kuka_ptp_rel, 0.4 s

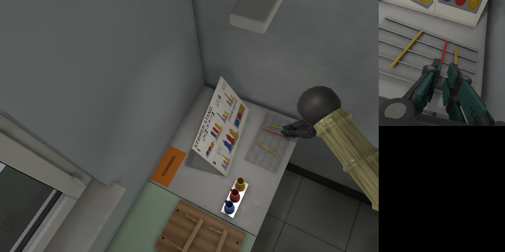R joints 106 28 -35 103 -56 58 26, 583 -681 77, 64 4 -77, 7 -100 1, 15. Torso joints 802. Base. Camera 528 32 1467, 33 -34 -88, -86 -49 -13

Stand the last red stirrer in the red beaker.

PTP_REL {A1 -2.75, A2 0.24, A3 2.35, A4 -3.10, A5 1.13, A6 -1.20, A7 0.36}
